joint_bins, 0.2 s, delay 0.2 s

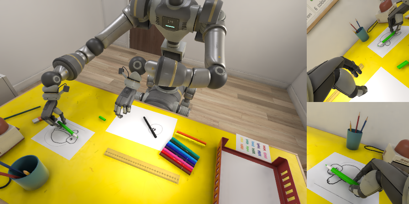R joints 69 35 -35 57 -111 49 -171, 790 -285 765, -1 44 -90, 100 -5 -4, 4, tips 15 24 104, 14 44 105, 5 38 53, -9 36 47, -18 35 43. L joints 91 19 -79 98 33 -83 71, 671 -37 855, 0 0 -100, -100 9 0, 30, tips 13 -18 105, 20 -61 105, 6 -60 105, -8 -34 56, -18 -33 50. Torso joints 166. Camera 1059 207 1330, -71 -21 -67, -36 93 9

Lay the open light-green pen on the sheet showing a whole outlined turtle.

132 131 116 127 137 122 128 0 128 124 129 127 131 130 128 128 128 128 128 128 128 128 128 129 130 129 131 129 127 128 95 128 128 128 128 128 128 128 128 128 128 128 128 128 128 128 127
